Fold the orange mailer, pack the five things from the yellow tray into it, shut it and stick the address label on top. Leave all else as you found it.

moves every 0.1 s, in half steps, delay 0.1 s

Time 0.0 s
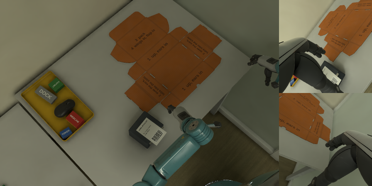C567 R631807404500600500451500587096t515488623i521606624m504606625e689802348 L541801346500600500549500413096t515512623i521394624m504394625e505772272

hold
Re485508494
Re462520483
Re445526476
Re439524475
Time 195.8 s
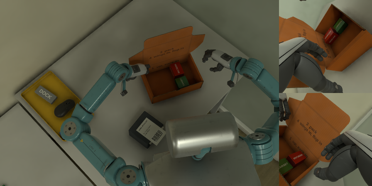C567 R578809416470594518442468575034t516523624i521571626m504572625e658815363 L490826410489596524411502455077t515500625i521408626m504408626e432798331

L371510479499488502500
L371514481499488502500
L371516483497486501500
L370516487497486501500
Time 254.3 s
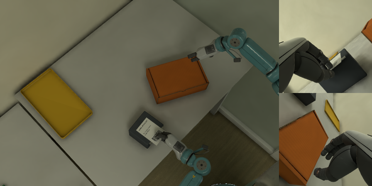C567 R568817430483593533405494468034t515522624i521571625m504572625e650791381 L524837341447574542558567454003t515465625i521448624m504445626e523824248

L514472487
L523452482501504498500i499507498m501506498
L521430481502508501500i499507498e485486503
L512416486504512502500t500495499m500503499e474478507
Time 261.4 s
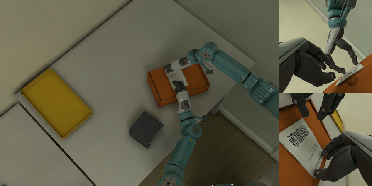C567 R542833425482592534406494467037t513519625i521571625m504572625e626791374 L538825397475547585513588455018t516470624i521437625m504437625e526806281

R507510477499494497500t503496500 L380444483500508500500e420458459
R508508471498496499500t504499500 L382446484500508500500e431456460
R513508466t503506499i500498500m500499500 L382446484500508500500e441456463
R516508461t503515498i499494499m500497499 L408458486500506500500e458466472
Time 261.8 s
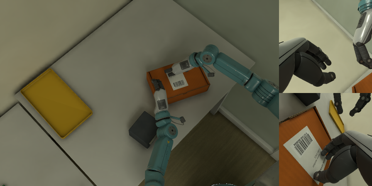C567 R543833419481592534407494465039t513517624i522571625m504572625e632796374 L513813394480547586510588454018t516470624i521437625m504437625e511797272

R517508459t504522496i499489498m500495499 L454480492e482484486
R517508459t503521495i499489497m500494498
R517506462t502509498i500496499m500497500
R516504461t499486503i501512502m500504501
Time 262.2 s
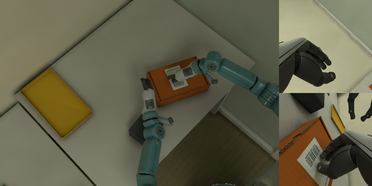C567 R546834410481592533407494465008t516539620i520559623m504566623e639801374 L507811393481547586510588454018t516470624i521437625m504437625e509795270

R514502460i501516503m500506502
R523488469i501516503e535502507
R538464483t500492501i501510501
R556436504t500497501i501500500
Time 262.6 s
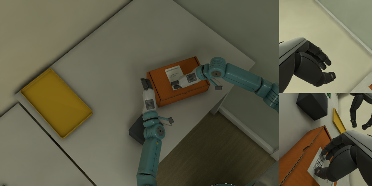C567 R551831404482592534407494465037t515523624i521577626m504571625e647802375 L507811393481547586510588454018t516470624i521437625m504437625e509795271

R576424519t500499500i500495499
R592426532
R599434540t501501500i499496500
R602444546
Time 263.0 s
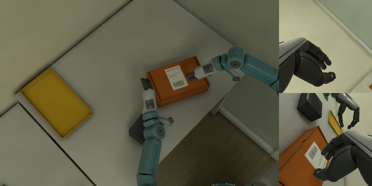C567 R570815410482592533407494465035t515522624i521572625m504572625e661796379 L507811393481547586510588454018t516470624i521437625m504437625e509795271

R606456552
R584472543
R540488523
hold
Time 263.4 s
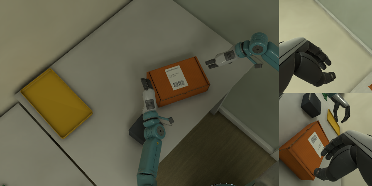C567 R586809418481593533407494464034t515522624i521571626m504572625e672791379 L507811393481547586510588454018t516470624i521437625m504437625e509795271

hold
R500500500
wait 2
L500498500
hold
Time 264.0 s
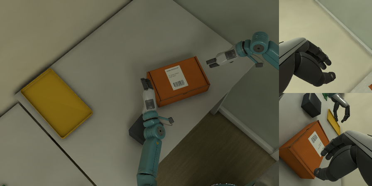C567 R586809418482593533407494465034t515522624i521571626m504572625e672791380 L507811393481547586510588454018t516470624i521437625m504437625e509795271

hold
hold
hold
hold
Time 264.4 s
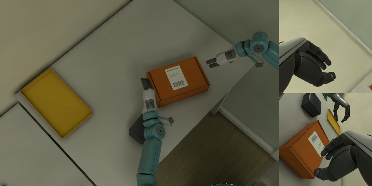C567 R586809418482593533407494465034t515522624i521571626m504572625e672791380 L507811393481547586510588454018t516470624i521437625m504437625e509794271

hold
hold
hold
hold
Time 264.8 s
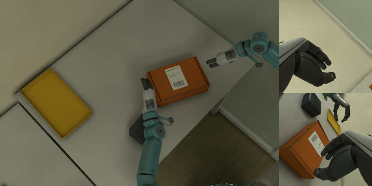C567 R586809418482593533407494465034t515522624i521571626m504572625e672791379 L507811393481547586510588454018t516470624i521437625m504437625e509794271

done
